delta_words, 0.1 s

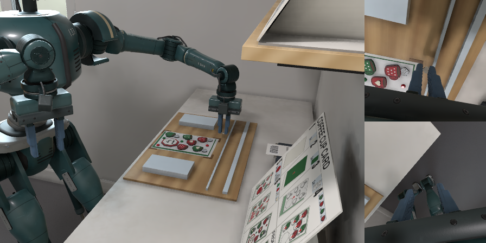R -281 368 695, -1 100 0, -78 -1 -63, 45. L 166 540 1192, 0 100 -2, 95 -1 -30, 12. Base. Camera 588, 1 39 92, 100 -3 0

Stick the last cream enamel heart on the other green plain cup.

R right 0 L left 45 up 7 away 6 cw 2 close 4
